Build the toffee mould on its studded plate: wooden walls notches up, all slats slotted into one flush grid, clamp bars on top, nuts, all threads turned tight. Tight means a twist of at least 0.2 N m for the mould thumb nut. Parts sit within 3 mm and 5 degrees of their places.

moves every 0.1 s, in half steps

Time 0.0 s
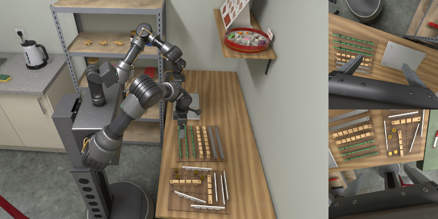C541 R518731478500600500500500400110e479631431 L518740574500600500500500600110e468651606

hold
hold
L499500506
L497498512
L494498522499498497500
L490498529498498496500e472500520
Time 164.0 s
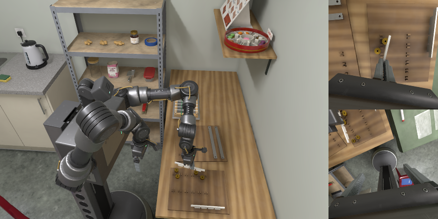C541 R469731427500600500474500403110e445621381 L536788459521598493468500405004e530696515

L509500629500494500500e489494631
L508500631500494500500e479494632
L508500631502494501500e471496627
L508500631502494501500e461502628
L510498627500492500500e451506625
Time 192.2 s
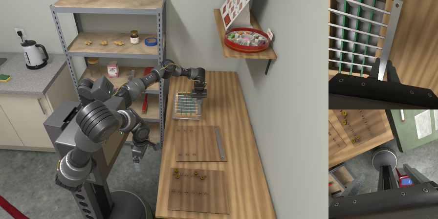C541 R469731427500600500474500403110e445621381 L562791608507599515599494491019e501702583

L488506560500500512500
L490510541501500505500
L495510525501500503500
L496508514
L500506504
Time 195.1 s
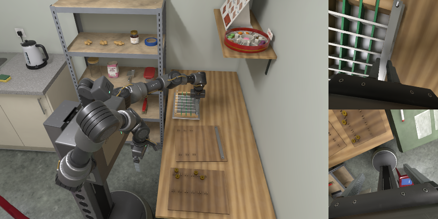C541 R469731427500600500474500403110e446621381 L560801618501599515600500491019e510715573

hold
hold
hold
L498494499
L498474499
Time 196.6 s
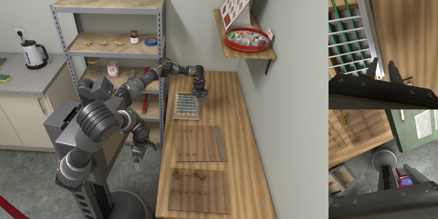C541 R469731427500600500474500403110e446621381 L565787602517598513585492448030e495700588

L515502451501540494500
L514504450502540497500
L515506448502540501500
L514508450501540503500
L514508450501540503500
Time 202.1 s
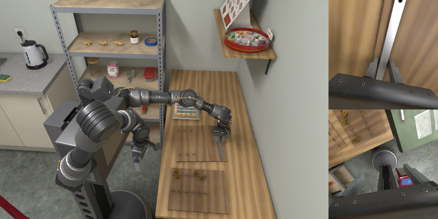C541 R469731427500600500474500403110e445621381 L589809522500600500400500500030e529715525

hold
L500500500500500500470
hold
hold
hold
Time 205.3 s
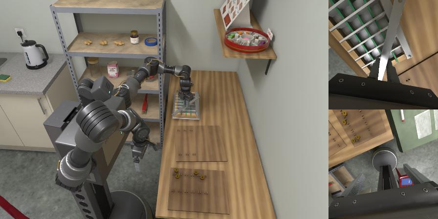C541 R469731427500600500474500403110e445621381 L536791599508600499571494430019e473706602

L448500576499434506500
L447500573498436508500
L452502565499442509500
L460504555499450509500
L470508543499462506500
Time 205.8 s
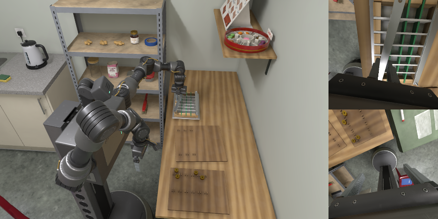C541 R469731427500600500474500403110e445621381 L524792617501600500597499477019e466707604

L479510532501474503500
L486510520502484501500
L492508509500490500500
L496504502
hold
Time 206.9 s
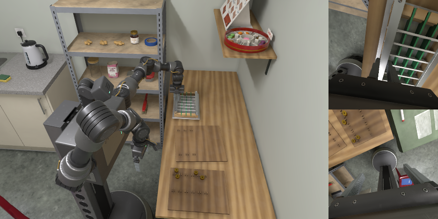C541 R469731427500600500474500403110e445621381 L520796622500600500600500491019e466707604

L500510500
L498510499
L498510499
L501510498
L501510498
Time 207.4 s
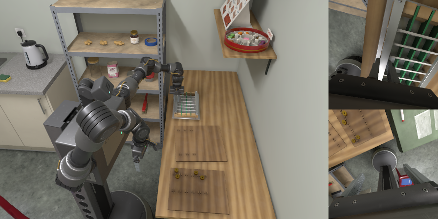C541 R469731427500600500474500403110e445621381 L520799622500600500600500491019e467708604

L501510498
L500510500
L498510499
L500506500
L500502500
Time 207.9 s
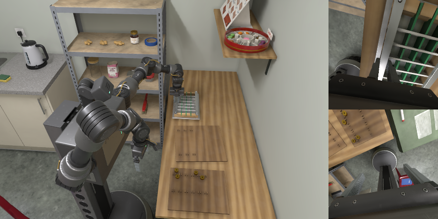C541 R469731427500600500474500403110e445621381 L520801622500600500600500491019e467708604

hold
hold
L498502499500500500517
hold
hold
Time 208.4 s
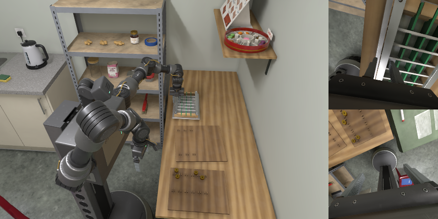C541 R469731427500600500474500403110e445621381 L520802622500600500600500491036e467708604

hold
L500496500
L500474500
L502448497
L505432473
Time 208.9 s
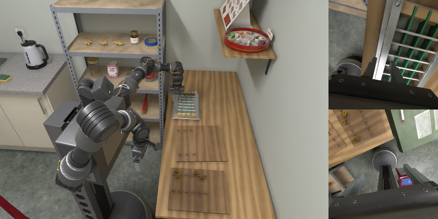C541 R469731427500600500474500403110e445621381 L521795621500600500600500491036e466707604

L508432444
L515452409500498500500
L521478382
L523496367
L524502363499498502500
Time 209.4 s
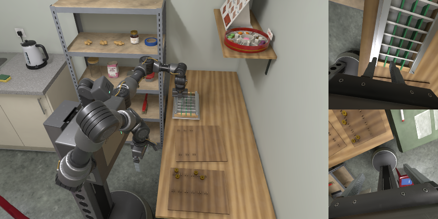C541 R469731427500600500474500403110e445621381 L525787595501600501600499492036e466706604

L523502364
L523502364499498502500
L522502362e573496467
Re500498500 L522504362498498499500e578488458
Re498500499 L524502363498496499500e585476448
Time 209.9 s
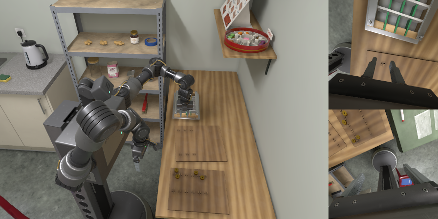C541 R469731427500600500474500403110e446621381 L531788564500600501600500494036e483705597

L523502364e590468435
L523500364499498502500e594466424
Re501500498 L522502366499498502500e593464414
L523502367e588474408
L522502366498498499500e581484404
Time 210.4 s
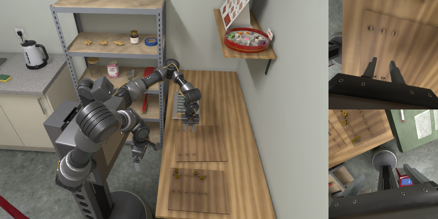C541 R469731427500600500474500403110e445621381 L538788527500600501600500496036e507697577

L522504366e575496398
L523500367498496499500e567496391
L522502366
L523500364
L523500364500498500500
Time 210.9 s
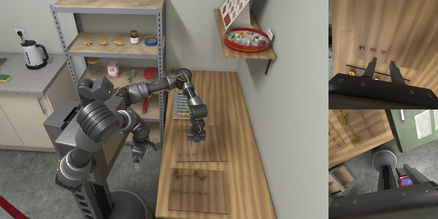C541 R469731427500600500474500403110e446621381 L544789492500600500600500499036e524696548

L522500366e535488367
L522502369e524482365
L523502372e514492367
L520508381e508510386
L516514398e501516401
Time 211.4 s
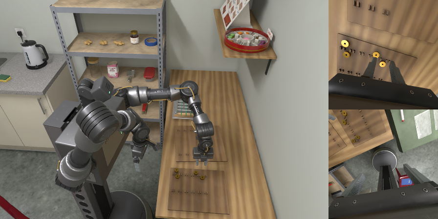C541 R469731427500600500474500403110e445621381 L549790460500600501600500500036e530695515

L513522431
L508528456
L504524477
L502518489
L501510498
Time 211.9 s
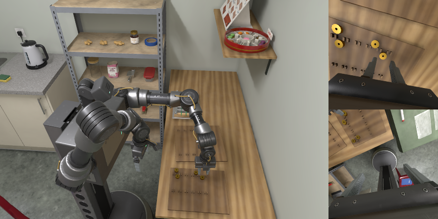C541 R469731427500600500474500403110e445621381 L551796451500600500600500499036e530700502

hold
hold
hold
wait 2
L498518499500498500500
L497536498
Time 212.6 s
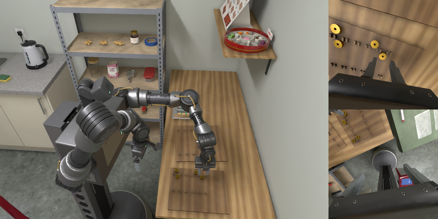C541 R469731427500600500474500403110e445621381 L551797451500600500600500500036e530701502

L497548498
L500542500
L500532500
L500520500
hold
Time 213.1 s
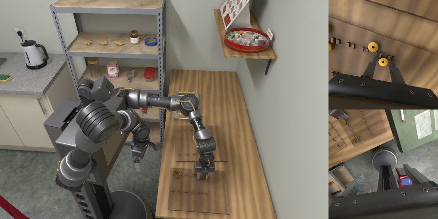C541 R469731427500600500474500403110e445621381 L551806451500600500600500500036e530708501

hold
L498500499
hold
L500500500500498500464
hold
hold
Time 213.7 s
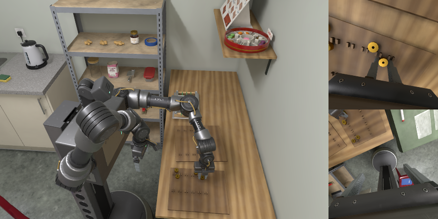C541 R469731427500600500474500403110e445621381 L551807451500600500600500501025e530708501

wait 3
L500496500
L500474500
L501448503
L500422516500494500500e502444527
L502414536499484502500e502438543
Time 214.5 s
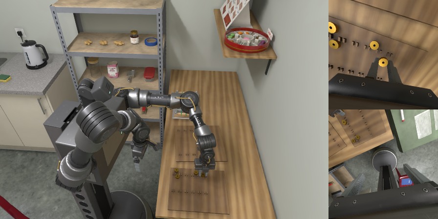C541 R469732427500600500474500403110e445621381 L551800451501600500600499501025e530702503

L505430573499468502500
L508458605500454500500
L510484627502446501500e495486614
L511494630500444500500e487480611
L509500629499442502500e481486610
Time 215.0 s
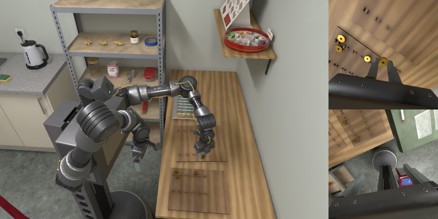C541 R469732428500600500474500403110e446621381 L553787478500600500591500540025e529694528

L509498626500442500500
L509498629502442501500
L509500629502444501500
L510500627500444500500
L510500627500444500500e457506591
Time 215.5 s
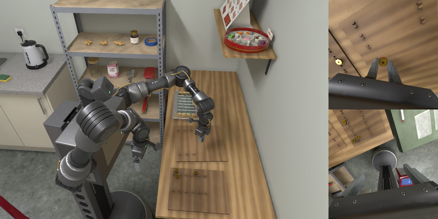C541 R469731427500600500474500403110e445621381 L555787511500600500560500580025e521695555

L510498627500444500500e455504583
L510500627502444501500e456506574
L509500629503442499500e457506565
L510500627503442499500e459508557
L510500627500444500500e461508549
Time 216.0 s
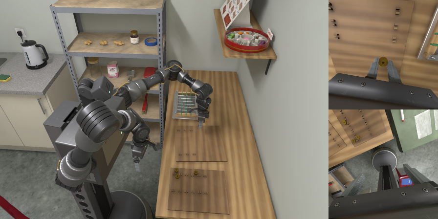C541 R469731427500600500474500403110e446621381 L557787544500600500513500599025e509697574

L509500629500444500500e462506545
L509500629500442500500
L510498624501444498500
L509502610503450499500
L506510595502458501500
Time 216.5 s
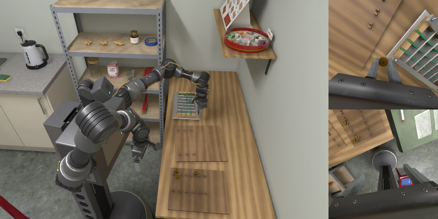C541 R469731427500600500474500403110e445622380 L559787573500600499468501595025e502700582

L506514569502470501500
L505518547501480498500
L505516524501488498500
L501514510
L500508500
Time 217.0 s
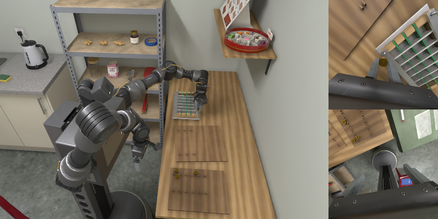C541 R469731427500600500474500403110e445622380 L560792587500600500449500586025e503703581

hold
hold
hold
L498500499
L493500496
L490500494
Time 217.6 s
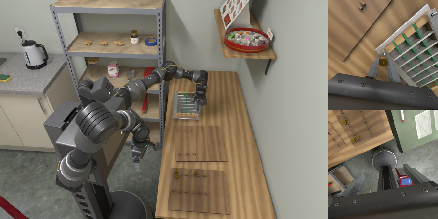C541 R469731427500600500474500403110e445622380 L559792586500600500449500586025e502703582

L490500494
L490502494
L490502494
L489502496
L493502496
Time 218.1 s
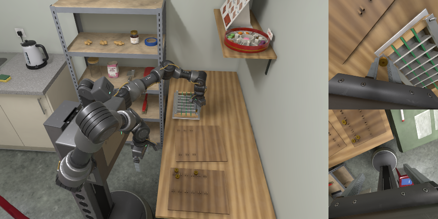C541 R469731427500600500474500403110e445622380 L557793585500600500449500586025e500703584

L498504499
L502506501
L502506501
L501508498
L500510500
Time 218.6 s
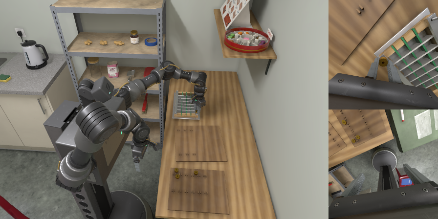C541 R469731427500600500474500403110e445622380 L557795585500600500449500586025e500704584

L498510499
L498508499
hold
L500502500
hold
hold
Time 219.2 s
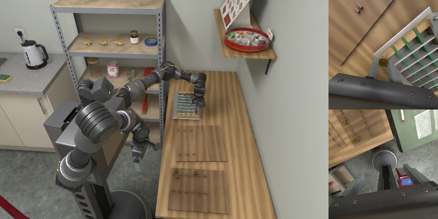C541 R469731427500600500474500403110e445622380 L557796585500600500449500586025e500705584

L500500500500500500510
hold
hold
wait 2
L500502500
L500504500
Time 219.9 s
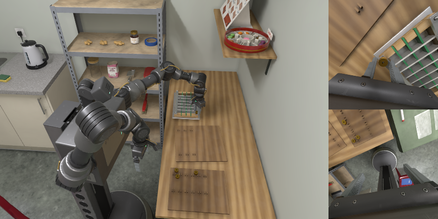C541 R469731427500600500474500403110e445622380 L557797585500600500449500586035e500705584

L498506499e501496498
L499506497
L501504498
L500504500
hold
hold
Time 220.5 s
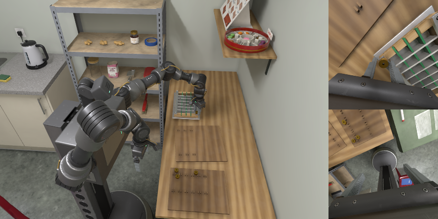C541 R469732427500600500474500403110e446621381 L557798585500600500449500586035e501705583

L500498500500502500465
L500498500500516500500
L500500500500534500500
L498500499500560500500
L500500500500582500500
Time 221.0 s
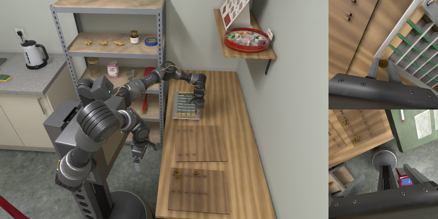C541 R469731427500600500474500403110e446621381 L557798585500600500470500595024e501704583

L500500500500600500500
L500500500500610500500
L500500500500616500500e502498501
L500500500500616500500
L500500500500616500500
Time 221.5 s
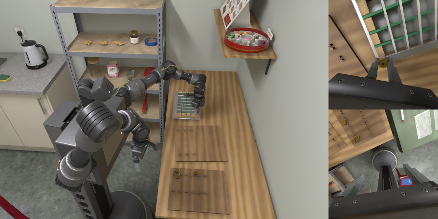C541 R469731427500600500474500403110e446621381 L557798585500600500568500573024e501703583

L500500500500616500500e501500498
L500500500500616500500
L500500500500616500500e499506502
L500500500500616500500
L500500500500616500500
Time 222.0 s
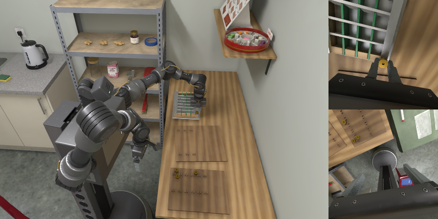C541 R469731427500600500474500403110e445621381 L557798585500600500598500480024e501703583

L500500500500616500500e502496501
L500500500500616500500e500502500
L500500500500616500500
L500500500500616500500e499506502
L500500500500616500500
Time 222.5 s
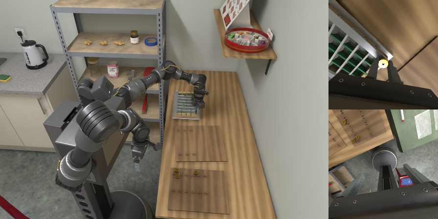C541 R469732427500600500474500403110e446621381 L557798585500600500534500406024e501703583

L500500500500616500500
L500500500500618500500e500502500
L501500498500616500500
L501502498500616500500
L501502498500616500500e502500501
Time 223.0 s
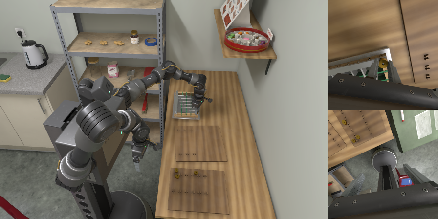C541 R469731427500600500474500403110e445621381 L557798585500600500446500416024e501703583

L500500500500616500500
L500500500500614500500
L500500500500602500500
L500500500500580500500
L500500500500546500500
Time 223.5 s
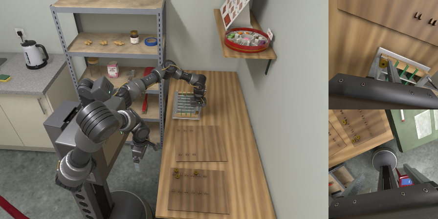C541 R469731427500600500474500403110e445621381 L557798585500600500400500496023e501702583

L500500500500518500500
hold
hold
L500500500500478500510
L500500500500452500500
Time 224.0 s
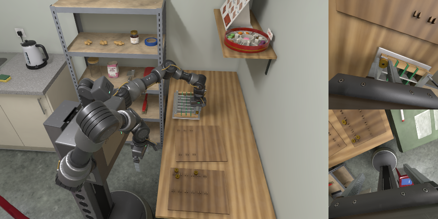C541 R469731427500600500474500403110e445621381 L557798585500600500401500490023e501702583

L500500500500422500500
L500500500500402500500
L500500500500390500500
L500500500500386500500
L500500500500386500500
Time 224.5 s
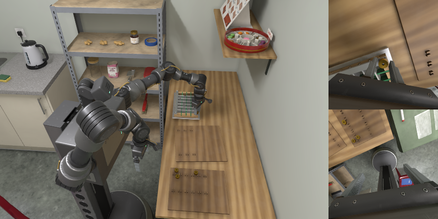C541 R469731427500600500474500403110e445621381 L557798585500600500446500416033e501705583

L498500499500388500500
L498500499500388500500
L500498500500386500500
L500498500500386500500e502504501
L500500500500386500500
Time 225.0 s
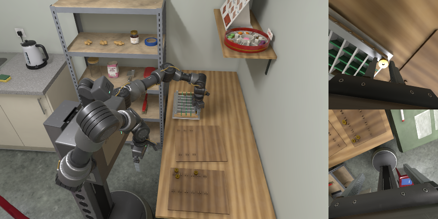C541 R469731427500600500474500403110e446621381 L557798585500600500542500409033e500708584

L501500498500386500500
L500500500500386500500
L500498500500386500500
L498500499500386500500e501504503
L498500499500386500500
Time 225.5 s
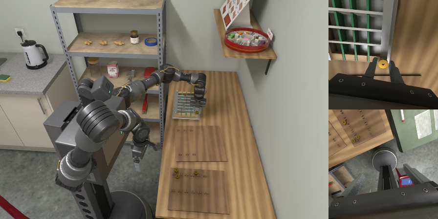C541 R469732427500600500474500403110e446621381 L557798585500600500597500477033e500710584

L500500500500386500500e502502501
L500498500500386500500e500494500
L500498500500386500500
L500498500500386500500
L498500499500386500500e502500501
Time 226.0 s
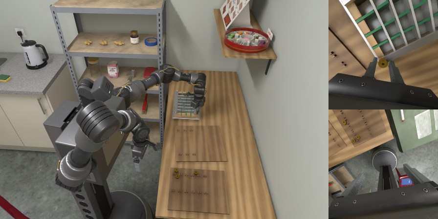C541 R469731427500600500474500403110e446621381 L557798585500600500564500576033e499710584

L500500500500386500500
L501500498500386500500e505496499
L498502499499386502500
L501498498500386500500e498502499
L497498501500386500500e499494502
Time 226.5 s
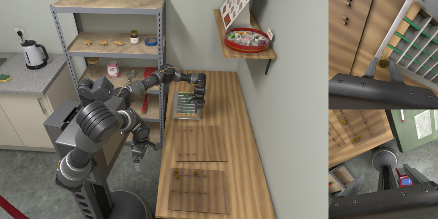C541 R469732427500600500474500403110e445621381 L557798585500600500470500595033e500710584

L500498500500388500500
L500498500500402500500
L498502499500420500500
L500500500500452500500
hold
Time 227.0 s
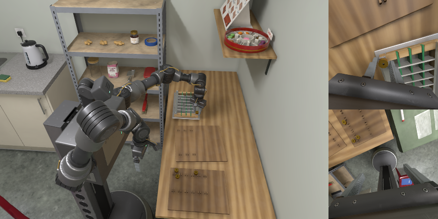C541 R469732427500600500474500403110e446621381 L557798585500600500418500557033e500711584

hold
hold
L500500500500516500467
L500500500500536500500
L500500500500562500500
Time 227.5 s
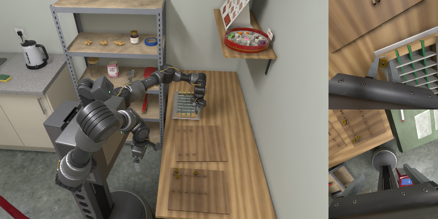C541 R469731427500600500474500403110e446621381 L557798585500600500424500565025e500711584

L499500497500582500500
L498500499500598500500e500484500
L498498499500610500500
L498500499500614500500
L498500499500614500500
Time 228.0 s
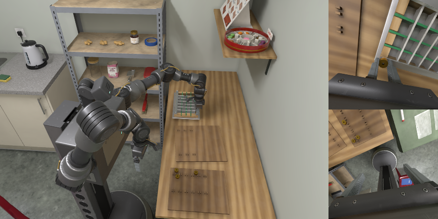C541 R469731427500600500474500403110e445621381 L557798585500600500509500600023e500708584

L498500499500614500500
L498500499500616500500
L500500500500616500500
L500500500500616500500e505484499
L500500500500614500500
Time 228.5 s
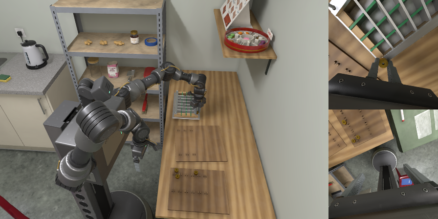C541 R469731427500600500474500403110e445621381 L557798585500600500590500544023e500706584

L500500500500614500500
L500500500500614500500
L500500500500616500500
L500500500500616500500
L500500500500614500500e501502503
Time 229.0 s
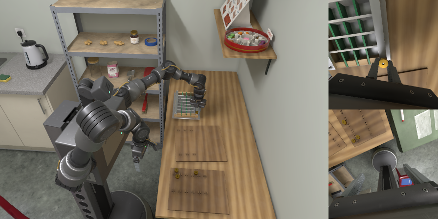C541 R469731427500600500474500403110e446621381 L557798585500600500585500448023e501703583

L500500500500614500500
L502500501500614500500e502502501
L502500501500614500500
L502500501500614500500e502504501
L502500501500616500500
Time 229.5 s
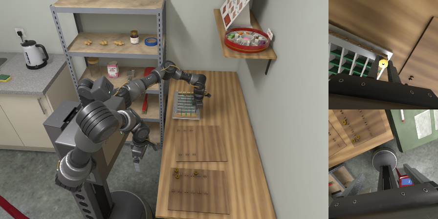C541 R469732427500600500474500403110e445621381 L557798585500600500502500400023e501703583

L502500501500616500500e500506500
L501500498500616500500
L501500498500614500500
L501500498500616500500e502496497
L501500498500612500500
